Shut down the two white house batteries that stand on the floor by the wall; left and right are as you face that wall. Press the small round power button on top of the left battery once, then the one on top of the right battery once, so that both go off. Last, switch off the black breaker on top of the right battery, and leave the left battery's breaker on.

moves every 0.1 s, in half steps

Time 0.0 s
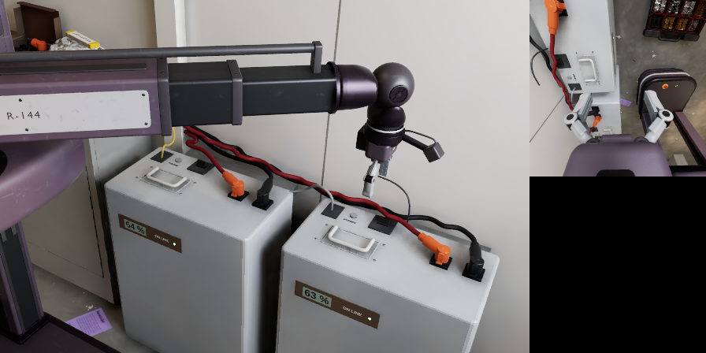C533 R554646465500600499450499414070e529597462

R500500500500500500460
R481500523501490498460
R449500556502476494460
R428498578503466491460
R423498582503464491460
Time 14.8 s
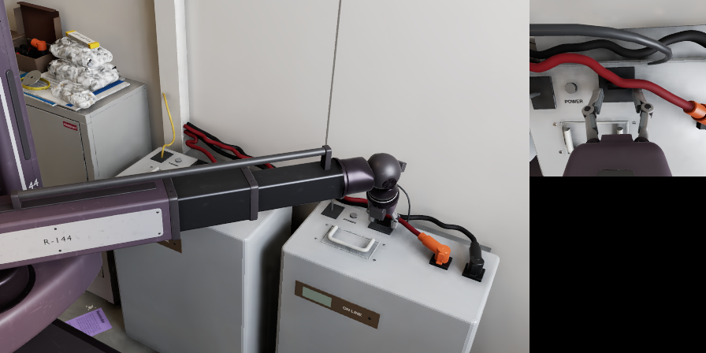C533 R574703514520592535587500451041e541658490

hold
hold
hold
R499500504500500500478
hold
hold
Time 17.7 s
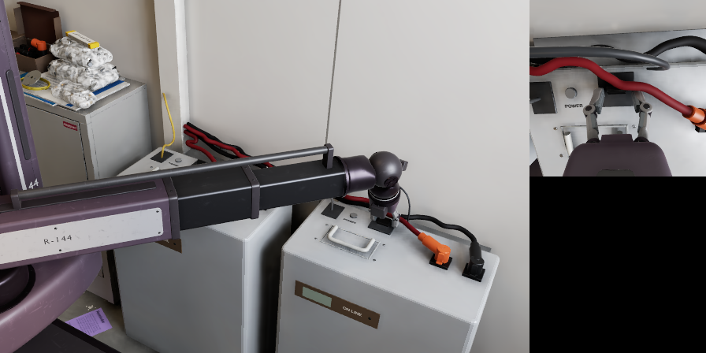C533 R575703515520592534587500450039e542658491

R500500504
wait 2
R500500506
R501500509500498500470
R500500511
hold
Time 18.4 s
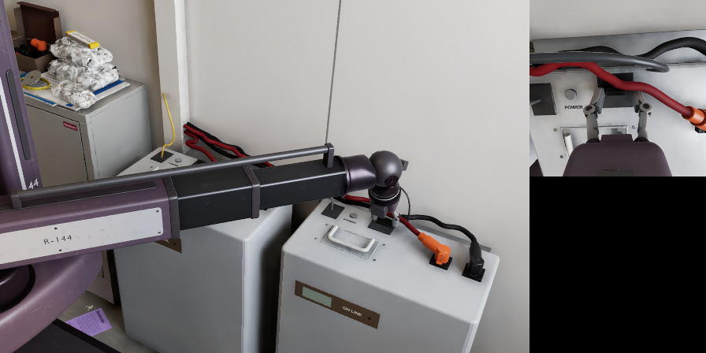C533 R576703515520592534586499450036e542658492

hold
hold
hold
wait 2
R500500500
R496500494
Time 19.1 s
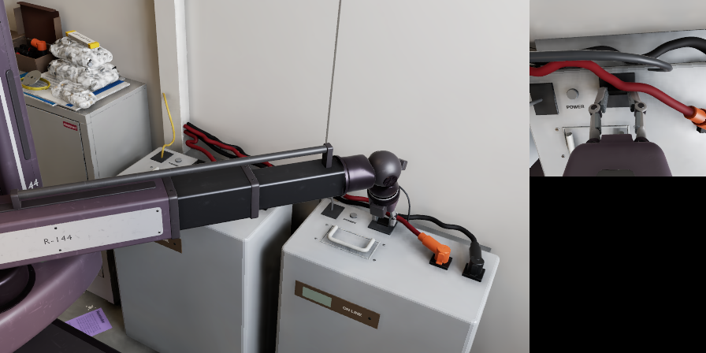C533 R575703516520592535586500450028e542658492

R492500486
R488500481
R484500473497498501500
R481500470
hold
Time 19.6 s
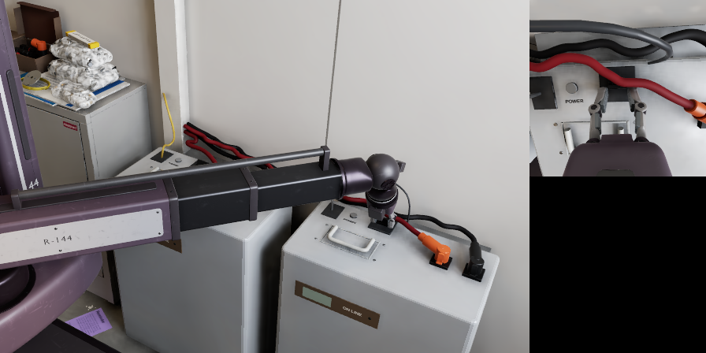C533 R573703513521591535587500450028e540658489

hold
hold
R496498494500500500540
R496498494500500500540
R497498497500500500540
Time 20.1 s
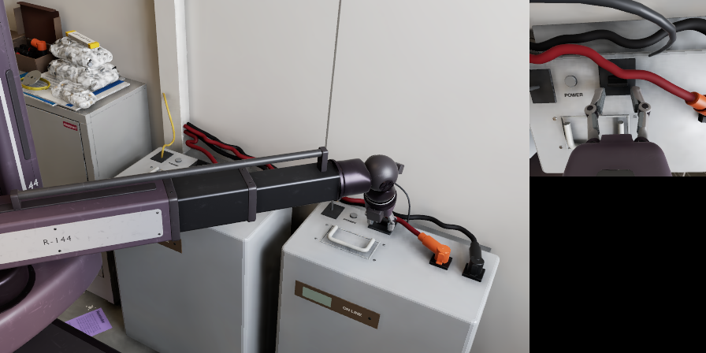C533 R572703511520592535587500450042e539658488

R500500500500500500534
hold
hold
hold
hold
R500496500
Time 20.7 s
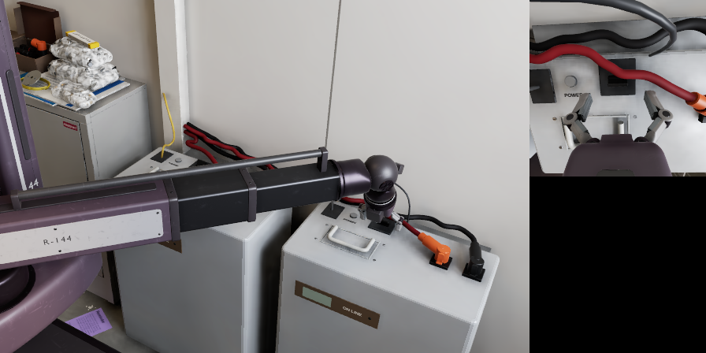C533 R572703511520592535587500450070e539658488

R500484500e500484500
R500468500e500468500
R500452500e499458497
R500442500e496456494
R500442500e498456495
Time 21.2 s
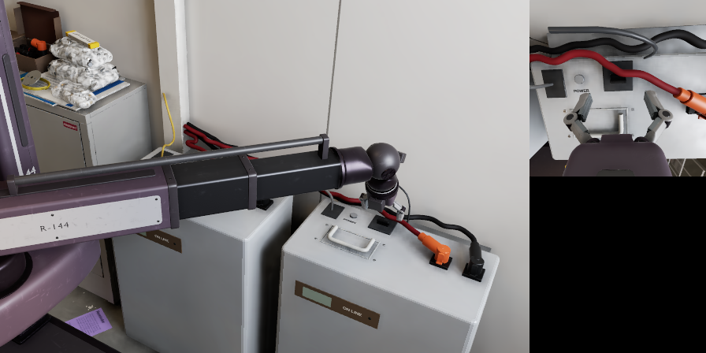C533 R572695512520591535587500450070e539650487

R500444500e499456497
R500446500e501456498
R500446500e500456500
R500454500e501456503
R500470500e503468503
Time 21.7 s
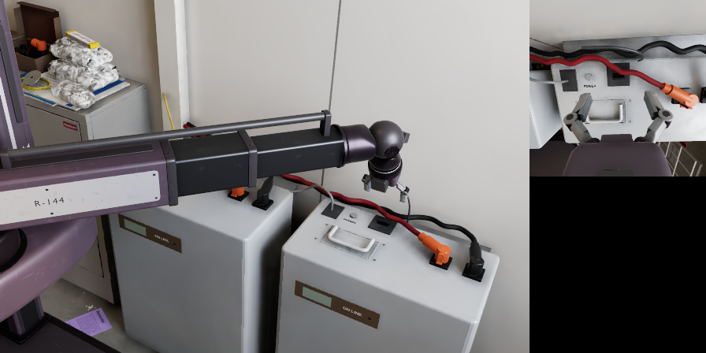C533 R572682511520591535587500450070e539637487

hold
hold
hold
hold
hold
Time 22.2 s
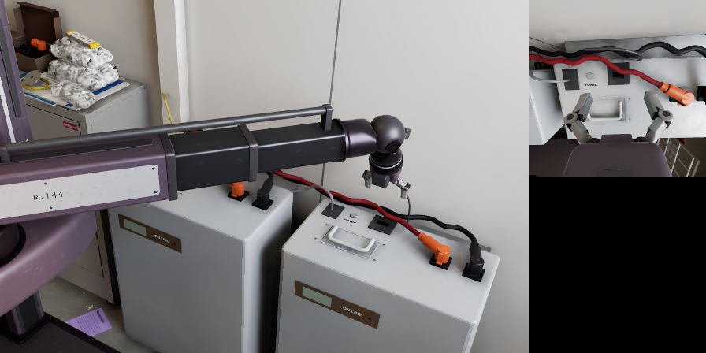C533 R572680511520592535587500450070e539636488

hold
hold
hold
hold
hold
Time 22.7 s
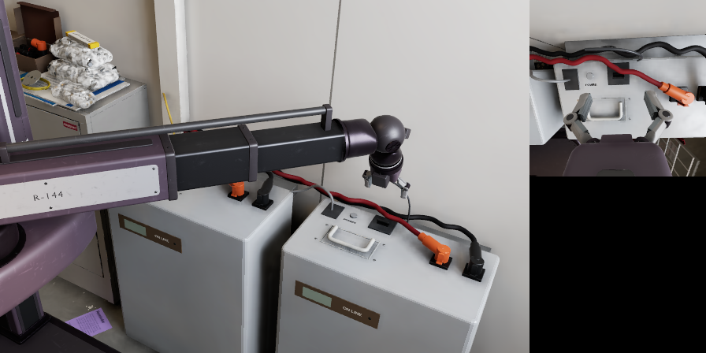C533 R572680511520592535587500450070e539636488

done
